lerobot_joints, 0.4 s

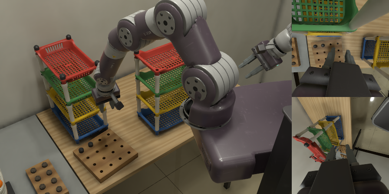R joints 3 -6 74 94 96 31 -33, 390 -88 346, 32 50 -80, -78 -34 -53, 35. L joints 36 37 73 40 35 16 -53, 454 436 201, 32 4 -95, 27 -96 5, 34. Torso joints 947. Base. Camera -505 432 1037, 76 -12 -64, -17 -98 -2
{"right_j1.pos": 2.5, "right_j2.pos": -5.8, "right_j3.pos": 74.3, "right_j4.pos": 94.4, "right_j5.pos": 95.9, "right_j6.pos": 31.0, "right_j7.pos": -32.9, "right_grip.pos": 37, "left_j1.pos": 36.4, "left_j2.pos": 37.1, "left_j3.pos": 73.2, "left_j4.pos": 39.6, "left_j5.pos": 34.8, "left_j6.pos": 16.0, "left_j7.pos": -52.8, "left_grip.pos": 36, "t1.pos": 947.4, "forward.pos": 0.0, "left.pos": 0.0, "turn_left.pos": 0.0}

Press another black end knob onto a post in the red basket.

{"right_j1.pos": 2.5, "right_j2.pos": -5.8, "right_j3.pos": 74.3, "right_j4.pos": 94.4, "right_j5.pos": 95.9, "right_j6.pos": 31.0, "right_j7.pos": -32.9, "right_grip.pos": 37, "left_j1.pos": 43.7, "left_j2.pos": 58.9, "left_j3.pos": 69.5, "left_j4.pos": 21.9, "left_j5.pos": 38.6, "left_j6.pos": 15.3, "left_j7.pos": -62.9, "left_grip.pos": 36, "t1.pos": 947.4, "forward.pos": -0.1, "left.pos": 0.1, "turn_left.pos": 0.0}
